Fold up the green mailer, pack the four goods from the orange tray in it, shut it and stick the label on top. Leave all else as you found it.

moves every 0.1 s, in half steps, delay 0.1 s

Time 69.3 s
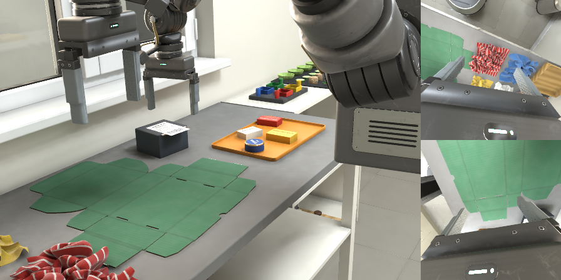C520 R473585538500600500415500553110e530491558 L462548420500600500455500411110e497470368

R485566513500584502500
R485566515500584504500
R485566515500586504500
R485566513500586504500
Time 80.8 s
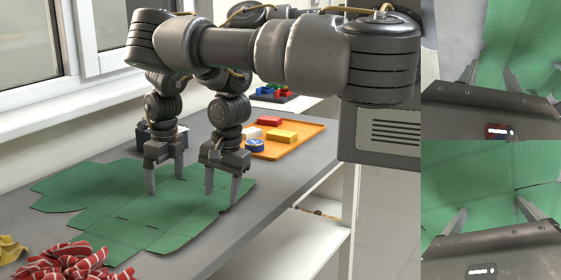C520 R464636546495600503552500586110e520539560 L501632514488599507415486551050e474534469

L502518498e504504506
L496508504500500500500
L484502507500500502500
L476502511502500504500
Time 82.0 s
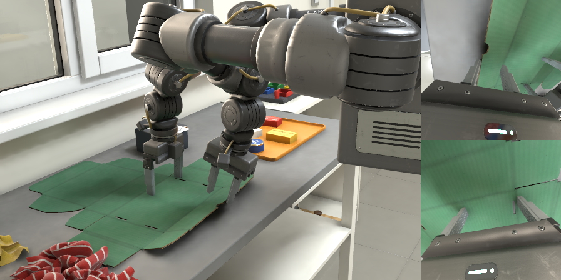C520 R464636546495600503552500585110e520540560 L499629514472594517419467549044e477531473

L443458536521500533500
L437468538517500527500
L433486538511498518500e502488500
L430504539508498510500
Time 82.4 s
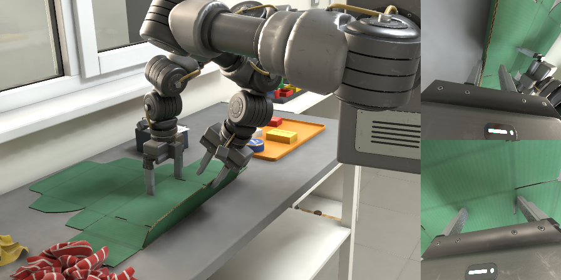C520 R464636546495600503552500585110e520540560 L491620520453583529429445543036e481525478

L437518536
L447530528500500500500
L459534522498500498500
L469532517496500496495
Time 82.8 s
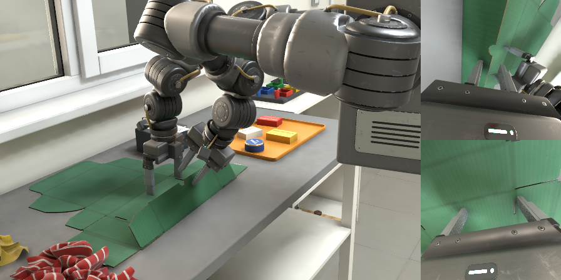C520 R464636546495600503552500585110e520540560 L480622526449580531431441541035e478527475

L490512504496502498500
L508494494496504500500
L523480485496504500500
L535470479494506498500
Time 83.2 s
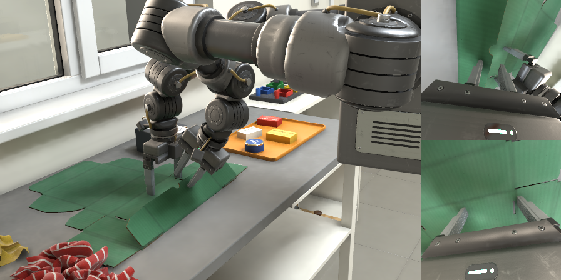C520 R464636546495600503552500585110e520540560 L479623527451582530431442544035e478528474

L541466478488512496488
L543468478482518491470e510452502
L543472476476524489500e502456494
L541478476472532487500e498462488
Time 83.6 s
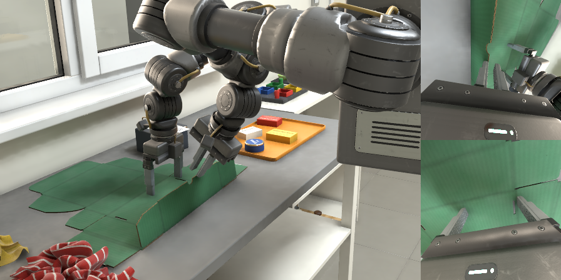C520 R464636546495600503552500585110e520540560 L487616522455585527433448553006e479521475

L535484477470538487500e491474482
L527488481472538489500e493476484
L512494488482526491500
hold
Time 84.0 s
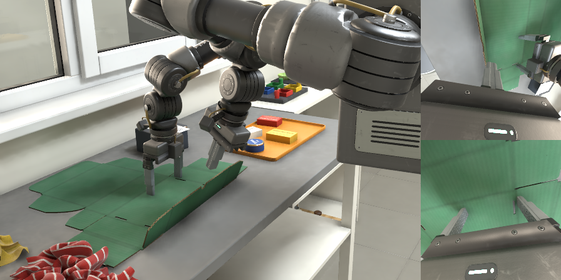C520 R464636546495600503552500585110e520540560 L496612517468593519446465577000e478514472

hold
L496504502
hold
L490506488498502500500
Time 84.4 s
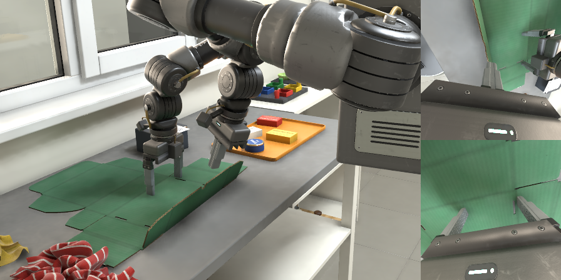C520 R464636546495600503552500585110e520540560 L497612516471594518449469580000e478514471

L479510463496506500500
L466514435496510500500
L457516414496514500500
L454518402494516500500
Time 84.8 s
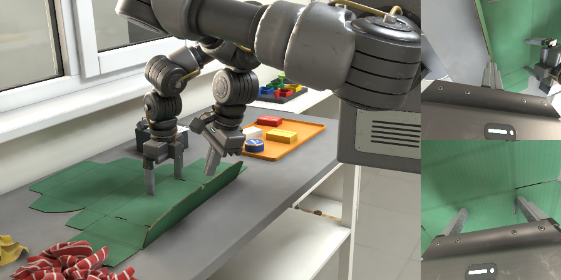C520 R464636546495600503552500585110e520540560 L493613506471594518453470583000e474514466

L454518400494516502500e453504412
L454518402494514502500e457506408
L454518402494514500500e460512396
L453524408494516500500
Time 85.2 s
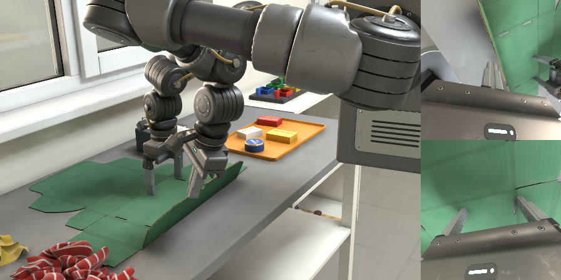C520 R464636546495600503552500585110e520540560 L484616485472594517463473589000e464515447

L453534420494516500500
L454550448494514500500
L457564484496510500500
L454560508498510500500
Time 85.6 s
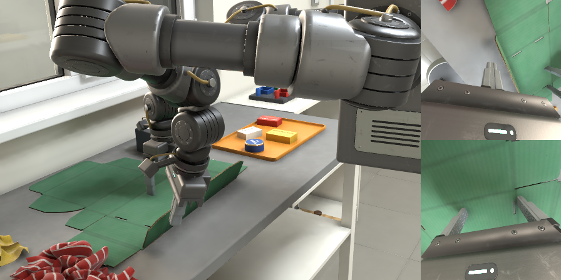C520 R464636546495600503552500585110e520540560 L476624471474595517473476593000e457523425

L445542518500514500500
L439516526500518500500e497512468
L441496532500520500500e499492484
L448482544500522502500e500484500
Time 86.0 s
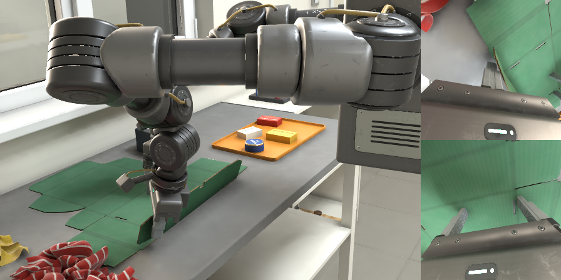C520 R464636546495600503552500585110e520540560 L465631475476595519483477596000e456531417

L460480557502524502500e502482510
L478484565502526502500
L495488570502526502500
L513494569500526502500
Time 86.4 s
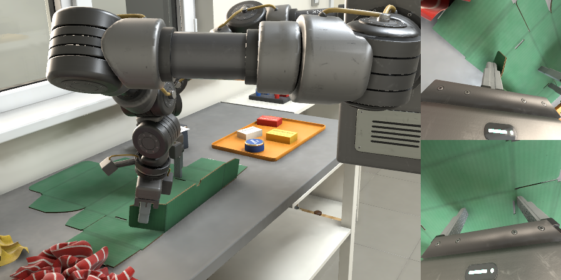C520 R464636546495600503552500585110e520540560 L459627485478595524501476597000e456528419

L532502563500526502500
L542508552502524502500
L547514536502520502500
L543516520500516502500
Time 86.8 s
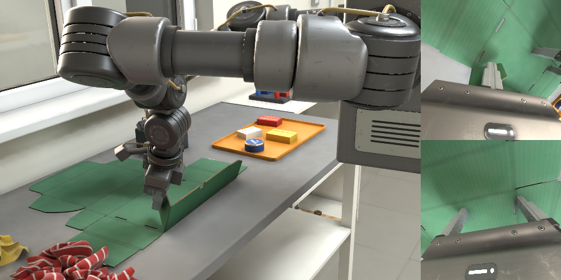C520 R464636546495600503552500585110e520540560 L466626497480594528518475595000e457528429

L540518509500510500500
L520506503500506500500
L490486496500506500500e498480488
L468462489
